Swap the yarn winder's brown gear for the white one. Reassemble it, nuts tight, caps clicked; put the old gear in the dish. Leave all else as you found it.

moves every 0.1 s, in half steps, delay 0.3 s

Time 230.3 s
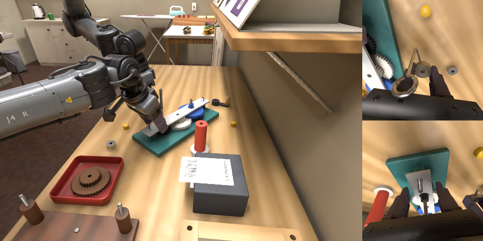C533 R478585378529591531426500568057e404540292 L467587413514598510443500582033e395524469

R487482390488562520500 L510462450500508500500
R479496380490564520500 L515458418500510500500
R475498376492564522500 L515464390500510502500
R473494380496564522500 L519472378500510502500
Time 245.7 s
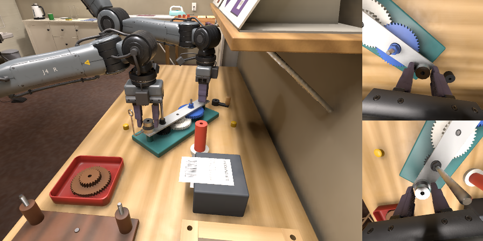C533 R473582372500600500600500498037e392538341 L518585421500600499525501597037e435523454

R500500500500516500500 L500500500498516498500
R500500500500542500500 L500500500500550498500
R500500500500572500500 L500500500500586500491
R500500498500586500500 L500500500500600500500
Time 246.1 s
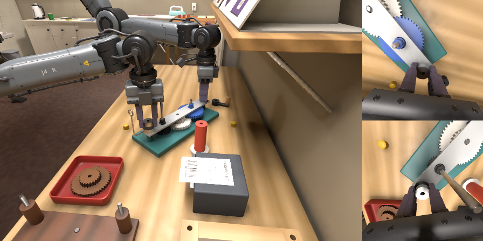C533 R473582372500600500599500517029e391538341 L518585421499600500503500600027e435524453

R500500498500586500500 L500500500500604500500
R500500498500586500500 L500500500500604500500
R500500498500586500500 L500500500500604500500e534474514
R500500498500586500500 L500500500500604500500
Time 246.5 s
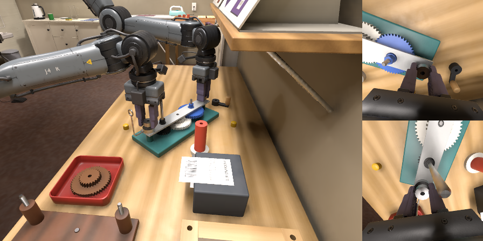C533 R473582372500600500595500470029e393538339 L518585421500600500555500584027e437522455

R500500498498580500510 L500500500500596500510
R500500498500546500509 L500500500500556500500
R500500498500504500500 L500500500500506500500
R500500500500460500500 L500500500500454500500
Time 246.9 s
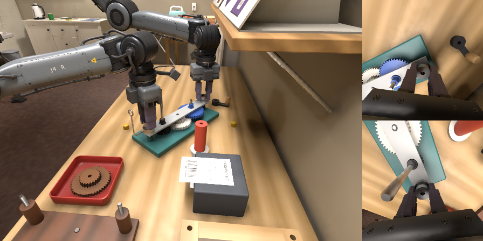C533 R473582372500600500550500414029e397536337 L518585421500600500599500511027e444517457

R500500502500426500500 L500500500500414500500
R498500500500412500500 L498502500500396500500
R500500500500410500500 L500502500500394500500
R500500500500412500500 L500500500500396500500
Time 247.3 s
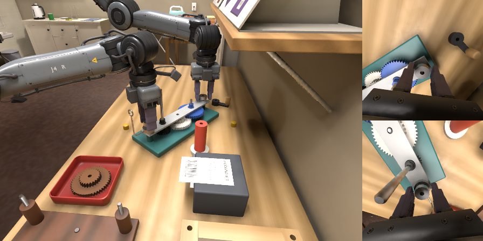C533 R473582372500600501557500418038e398536336 L518585421500600500598500520037e445517458

R500500500500412500500 L502500500500396500500
R500500500500412500500 L500500500500396500500
R500500500500418498483 L500500500502404500483
R500500500500452498500 L500500500502446500500
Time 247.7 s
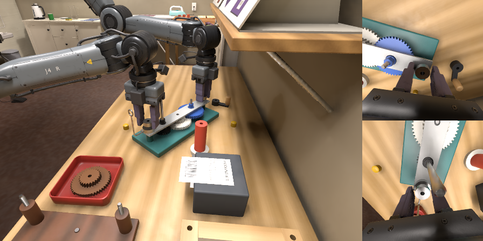C533 R473582372500600500596500473038e394538339 L518585421500600499553501585037e438522455

R500500500500490500500 L500500500500488498500
R502500500500508500500 L502500500500506498500
R500500500500516500500 L500500500500516500500
R500500500500544500500 L500500500500550500500
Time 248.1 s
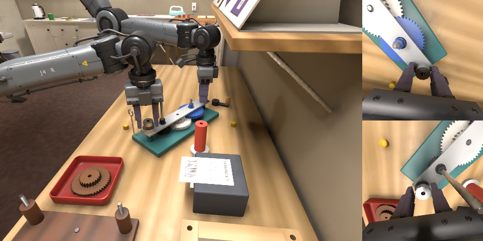C533 R473582372500600500598500519038e390538341 L518585421500600500501500600037e435524453

R500500500500572500500 L500500500500586500500
R500500500500584500500 L500500500500602500491
R500500500500586500500 L500500500500604500500
R500500500500586500500 L500500500500604500500
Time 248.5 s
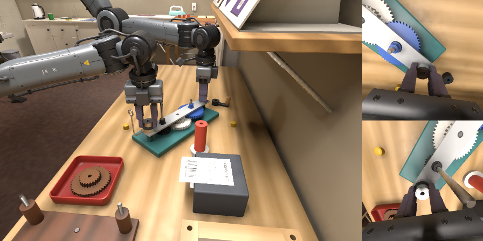C533 R473582372500600500600500494029e391538341 L518585421500600500528500596027e435524454

R500500498500586500500 L500500500500602500500
R500500498500588500500 L500500500500602500500
R500500498500580500510 L500500500500596500510e536470516
R500500498500546500508 L500500500500556500500
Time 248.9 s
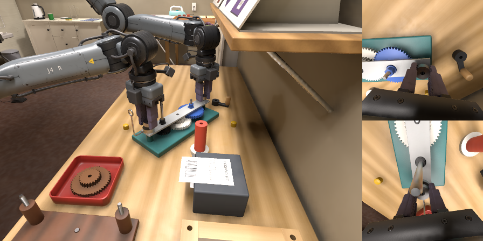C533 R473582372500600500575500434029e395537338 L518585421500600499588500547027e440520456

R500500498500504500500 L500500500500506500500
R500500498500458500500 L500500500500454500500
R500500500500424500500 L500500500500414500500
R500500502500412500500 L500502500500396500500
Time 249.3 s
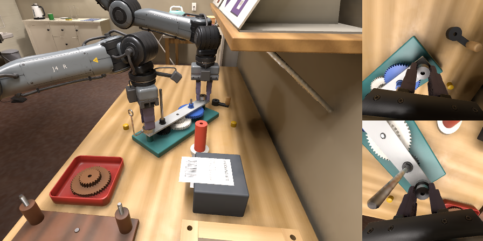C533 R473582372500600500539500408029e399536336 L517585421500600500600500496028e446515458

R500500500500410500500 L500500500500394500500
R500500500500410500500 L500500498500396500500
R500500500500412500500 L500500500500396500500
R500500500500412500500 L500500502502396500500
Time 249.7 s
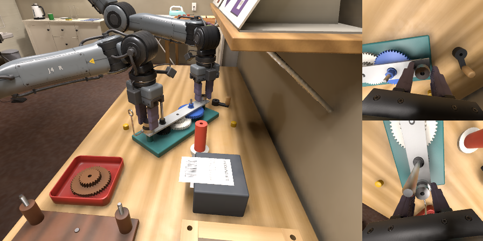C533 R473582372500600500582500442037e396537338 L518586421500600499582500557037e441519456

R500500500500418500483 L500500500502404500483
R500500500500454500500 L500500498500444500500
R500500500500492500500 L500500500500488500500
R500500500500506500500 L502500502500508500500
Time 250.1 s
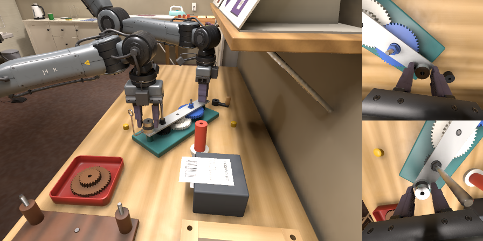C533 R473582372500600500600500507037e392538340 L518585421500600500516500599037e436523454

R500500500500514500500 L500500500500518500500
R500500500500544500500 L500500500500550498500
R500500500500572500500 L500500500500584500500
R500500500500584500491 L500500500500600500491
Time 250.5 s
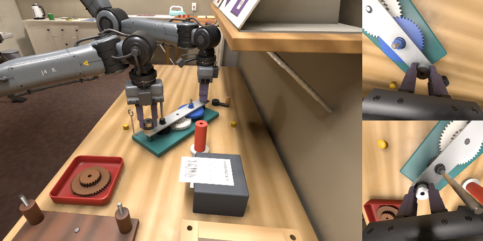C533 R473582372500600500599500516027e391538341 L518585421500600500505500600027e435524453

R500500500500586500500 L500500500500604500500
R500500500500586500500 L500500500500604500500
R500500500500588500500 L500500500500602500500
R500500500500588500500 L500500500500602500500
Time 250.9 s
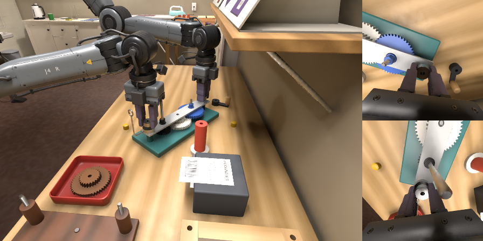C533 R473582372500600500593500462027e393538339 L518585421500600500563500578027e437522455

R500500498500580500500 L500500500500596500500
R500500498500548500500 L500500500500560500500
R500500498500516500500
hold
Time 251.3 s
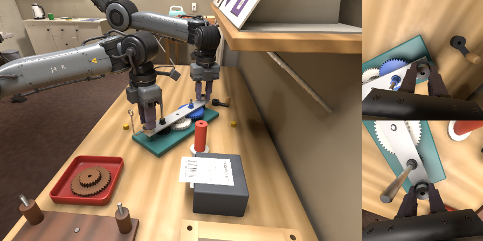C533 R473582372500600500550500413027e398536337 L518586421500600500599500510027e443518457

hold
R500500498500496500510 L500500500500496500510
R500500498500486500500 L500500500500486500500
R500500498500456500500 L500500500500450500500
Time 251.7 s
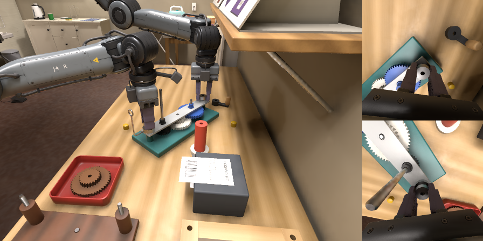C533 R473582372500600500536500407027e399536336 L517586421500600500600500493027e446516458

R500500498500424500500 L500500500500412500500
R500500498500410500500 L500500500500398500500
R500500500500410500500 L500500500500396500500
R500500502500412500500 L500500500500396500500
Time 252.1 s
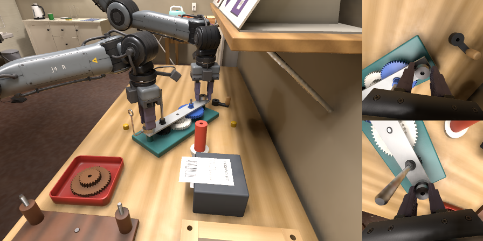C533 R473582372500600500557500418031e398536336 L518585421500600500598500520037e444517457

R500500502500410500500 L500500500500396500500
R500500500500410500500 L500500500500396500500
R500500500502418500483 L500500498500404500483
R500500500502454500500 L500502500502444500500
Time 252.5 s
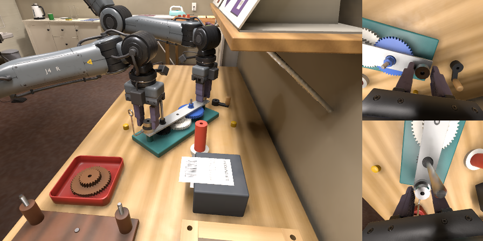C533 R473583372500600500596500473037e394537339 L518586421500600500553501585037e438522455

R500500500500492500500 L500500500502488498500
R500500500500508500500 L502500500500506498500
R500500500500516500500 L500500500500516500500
R500500500500542500500 L500500500500550500500
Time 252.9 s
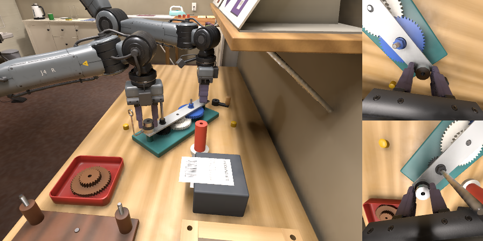C533 R473582372500600500598500519030e390538342 L518586421500600500501500600035e434524453

R500500500500572500500 L500500500500586500491
R500500500500586500500 L500500500500600500500e526484510
R500500500500586500500 L500500500500604500500
R500500500500586500500 L500500500500604500500
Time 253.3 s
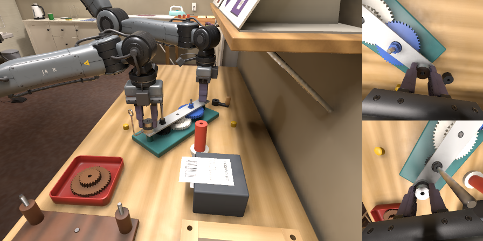C533 R473583372500600500600500495029e391538341 L518585421500600500528500596027e435524454

R500500500500586500500 L500500500500604500500
R500500498500586502500 L500500500500604500500
R500500498500580500510 L500500500500594500510
R500500498500546500508 L500500500500556500500
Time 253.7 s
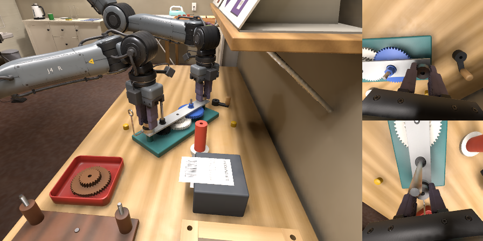C533 R473583372500600500575500434029e395537338 L518586421500600500588500547027e440520456

R500500498500504502500 L500500500500506500500
R500500500500458500500 L500500500500454500500
R500500502500426500500 L500500500500414500500
R498500500500412500500 L498502500500398500500
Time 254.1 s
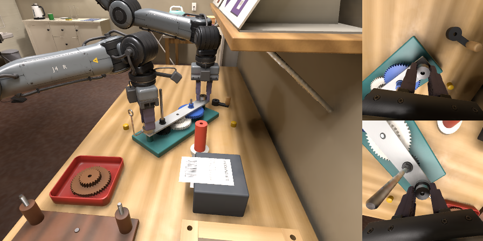C533 R473583372500600500539500408033e399536336 L517586421500600500600500496027e446515458

R500500500500410500500 L500500500500394500500
R500500500500412500500 L500500500500394500500
R500500500500412500500 L500500500500396500500
R500500500500412498500 L500500500500396500500
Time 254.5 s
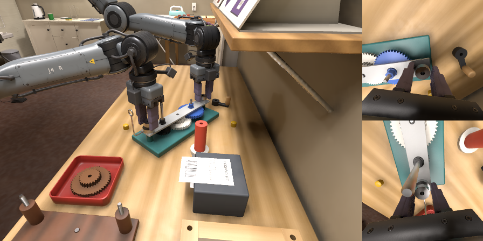C533 R473583372500600500582500442037e396537338 L518586421500600500582500557037e441519456

R500500500500418498483 L500500500500404500483
R500500500500452500500 L500502500502446500500
R502500500500490500500 L502500500502488500500
R502500500500508500500 L502498500500506500500
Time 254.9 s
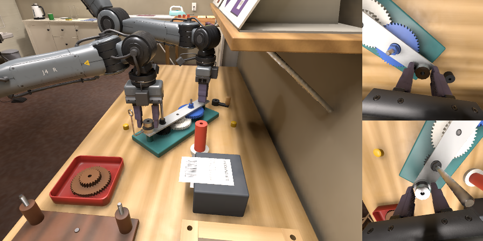C533 R473583372500600500600500506037e392538340 L517586421500600499516501599037e435523454

R500500500500516500500 L500500500500518500500
R500500500500544500500 L500500500500550500500
R500500500500572500500 L500500500500584500500
R500500500500584500490 L500500500500600498491
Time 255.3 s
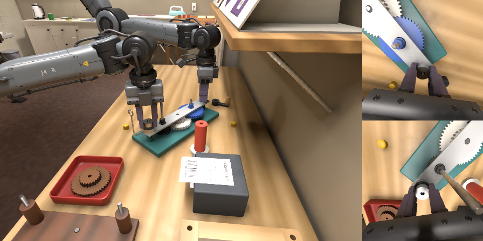C533 R473583372500600500599500515028e391538341 L518586421500600500504500600027e435524453

R500500500500586500500 L500500500500604500500
R500500500500588500500 L500500500500604500500
R500500498500588500500 L500500500500602500500
R500500498500586500500 L500500500500602500500
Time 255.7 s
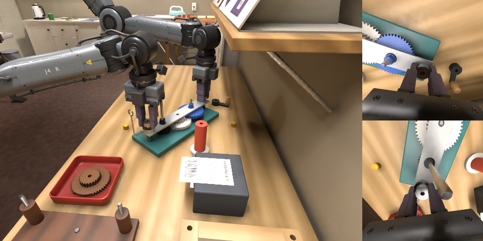C533 R473583372500600500593500462027e393538339 L518586421500600500563500578027e437522455

R500500498500578500510 L500500500500594500510
R500500498500546500500 L500500500500554500500
R500500498500504500500 L500500500500506500500
R500500498500458500500 L500500500500452500500
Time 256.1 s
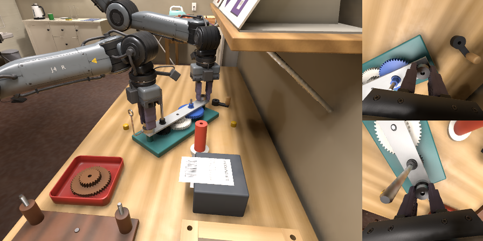C533 R473583372500600500550500413027e398536337 L518586421500600500599500510027e443518457

R500500498500424500500 L500500500500412500500
R500500502500412500500 L500502500500398500500
R500500502500410500500 L500500500500394500500
R500500500500412500500 L500500500500396500500
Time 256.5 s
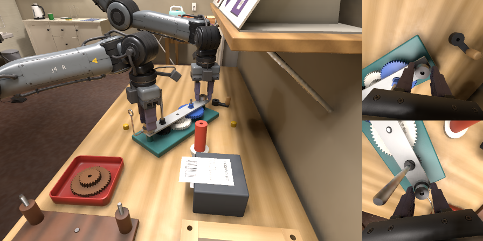C533 R473583372500600500557500418037e398536336 L518586421500600500598500520037e444517457

R500500500500412500500 L500500500500396500500
R500500500500412500500 L500500500500396500500
R500500500502418500483 L500500498500404498483
R500500500502454500500 L500500500502446500500
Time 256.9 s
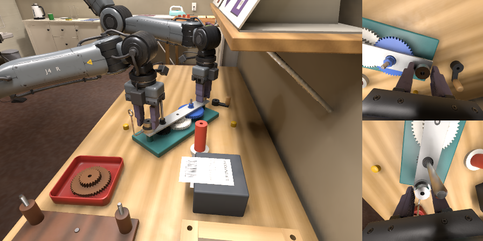C533 R473583372500600500596500473037e394538339 L518586421499600500553501585037e438522455

R500500500500490500500 L500500502502488500500
R502500500500506500500 L502500500500506500500
R498500500500516500500 L500500500500516500500
R500500500500544500500 L500500500500550500500
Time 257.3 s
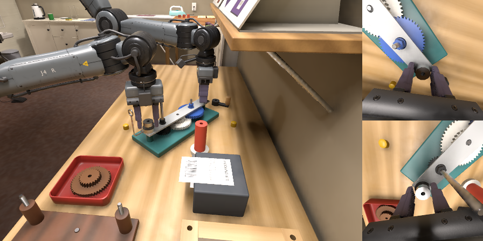C533 R473583372500600500598500519037e390538342 L518586421500600500501500600037e434524453

R500500500500572500500 L500500500500586500500
R500500500500584500500 L500500500500600500491e524486512
R500500500500586500500 L500500500500602500500
R500500500500586500500 L500500500500604500500
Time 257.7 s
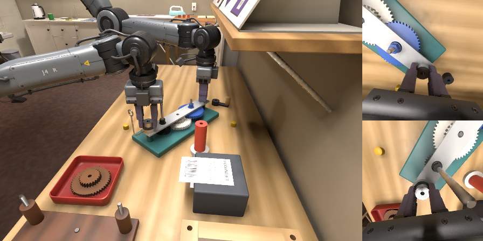C533 R473583372500600500600500502029e391538341 L518586421500600500520500598027e435524454

R500500500500588500500 L500500500500604500500
R500500500500586500500 L500500500500602500500
R500500500500580500500 L500500500498596500500
R500500498500550500500 L500500500498560500500
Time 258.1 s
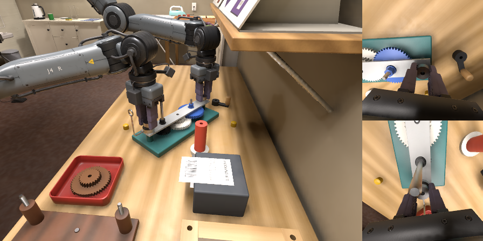C533 R473583372500600500575500434029e395537338 L518586421500600500588500547027e441520456

hold
L500500500500502500500
hold
R500500498500498500510 L500500500500498500510
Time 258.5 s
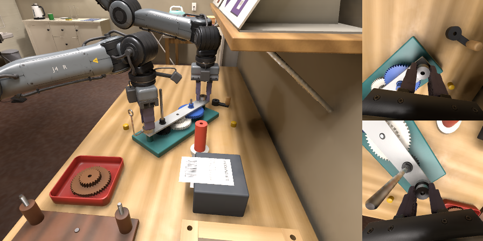C533 R473583372500600500537500407029e399536336 L517586421500600500600500493027e446515458

R500500498500496500508 L500500500500496500500
R500500498500486500500 L500500500500486500500
R500500498500454500500 L500500500500450500500
R500500502500424500500 L500500500500414500500
R500500502500414500500 L500502500500398500500
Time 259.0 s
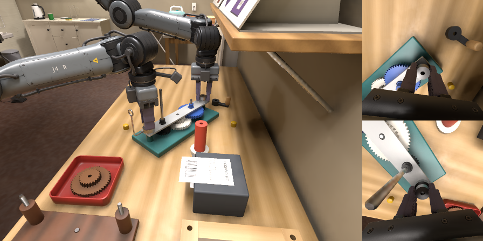C533 R473583372500600500537500407030e399536336 L517586421500600500600500494027e446515458

R500500500500412500500 L500500500500394500500
R500500500500410500500 L500500500500396500500
R500500500500410500500 L500500500500396500500
R500500500500412500500 L500500500502396500500
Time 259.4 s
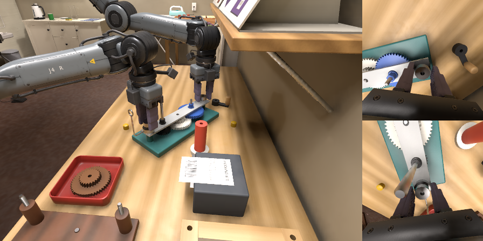C533 R473583372500600500576500435037e396537338 L518586421500600500588500548037e441519456

R500500500500420500483 L500500498502404500483
R500500500500454500500 L500500500500444500500
R500500500500490500500 L500500502500488498500
R500500500500506500500 L502500500500508498500
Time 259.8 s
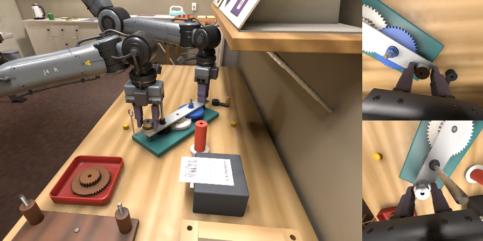C533 R473583372500600500600500499037e392538340 L518586421500600500525500597037e436523454

R500500500500516500500 L500500500500518500500
R500500500500544500500 L500500500500550500500
R500500500500572500500 L500500500500584500500
R500500500500584500500 L500500500500600500491
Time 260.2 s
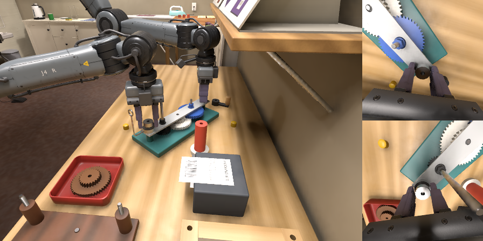C533 R473583372500600500599500517030e391539341 L518586421500600500503500600028e434524453

R500500500500586500500 L500500500500604500500
R500500500500586500500 L500500500500604500500e532476512
R500500500500586500500 L500500500500602500500
R500500498500588500500 L500500500500602500500
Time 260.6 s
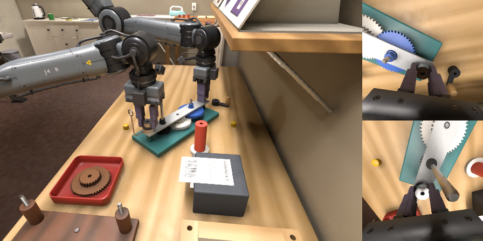C533 R473583372500600500595500470029e393538339 L518586421500600500555500583027e437523455

R500500498500580500510 L500500500500596500510
R500500498500544500508 L500500500500556500500
R500500498500504500500 L500500500500506500500
R500500500500460500500 L500500500500452500500
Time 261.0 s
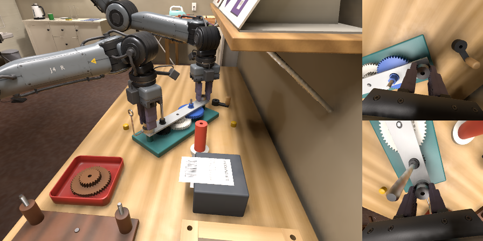C533 R473583372500600500556500417029e398536337 L518586421500600500598500520027e444517457

R500500502500426500500 L500500500500414500500
R500500500500412500500 L500500500500398500500
R500500500500410500500 L500500500500394500500
R500500502500412500500 L500500500500396500500
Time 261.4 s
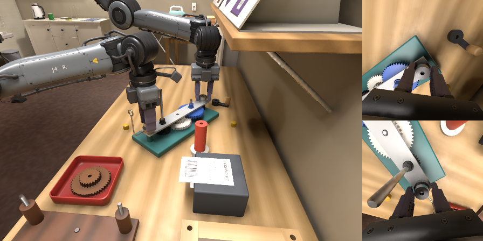C533 R473583372500600500551500414037e398536337 L518586421500600500599500511037e445516458

R500500500500412500500 L500502500502396500500
R500500498500412500500 L500500500502396500500
R500500500500418500483 L500500498500404500483
R498500502500452500500 L500500500500444500500
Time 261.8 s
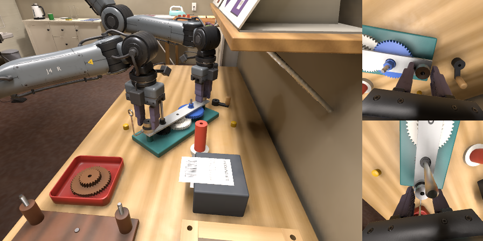C533 R473583372500600500594500465037e394538339 L518586421500600499561501579037e438522455

R500500500500490500500 L500500502500488498500
R502500498500508500500 L502498500500508498500
R500500500500516500500 L500500500500516500500
R500500500500542500500 L500500500500550500500
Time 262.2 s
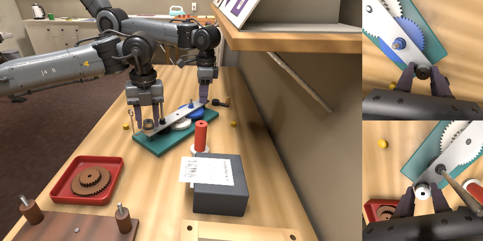C533 R473583372500600500598500518037e391538341 L517586421499600500503500600037e435524453

R500500500500572500500 L500500500500586500500
R500500500500584500500 L500500500500600500491
R500500500500586500500 L500500500500602500500
R500500500500586500500 L500500500500604500500
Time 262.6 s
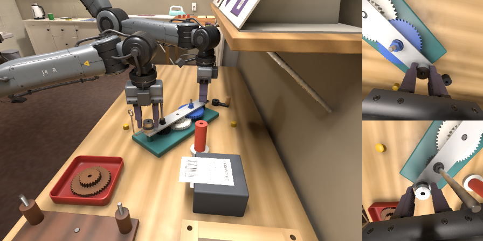C533 R473583372500600500600500509037e392538341 L518586421500600500512500599027e435524454

R500500500500586500500 L500500500500604500500
R500500500500586500500 L500500500500602500500e538470516
R500500500500580500510 L500500500500594500510
R500500500500546500508 L500500500500554500500
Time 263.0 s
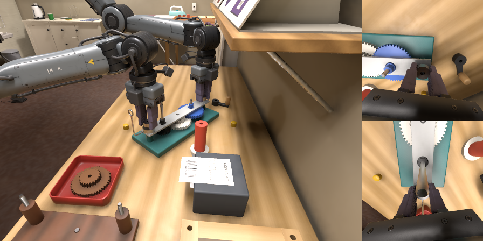C533 R473583372500600500580500441029e395537338 L518586421500600500583500555027e440520456

R500500498500504500500 L500500500500506500500
R500500498500460500500 L500500500500454500500
R500502500500426500500 L500500498500412500500
R500502502500412500500 L500500500500396500500
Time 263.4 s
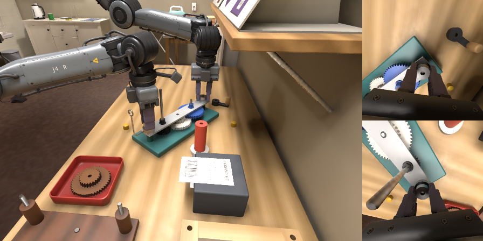C533 R473583372500600500539500408029e399536336 L517586421500600500600500496027e446515458

R500500500500410500500 L500500500500396500500
R500498500500410500500 L500500500500396500500
R500500500500412498500 L500502500502396500500
R500500500500412498500 L500500500502396500500
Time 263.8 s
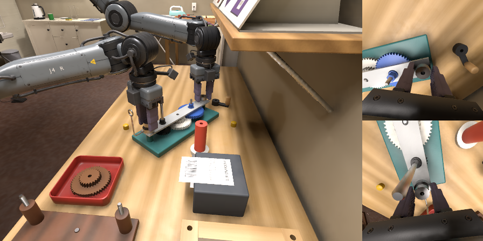C533 R473583372500600500576500435037e396537338 L518586421500600499587501549037e442519456

R500500500500418500483 L500500500500404500483
R500500500500454500500 L500500500500444498500
R500500500500492500500 L500500500502488498500
R500500500500506500500 L502500500500508500500
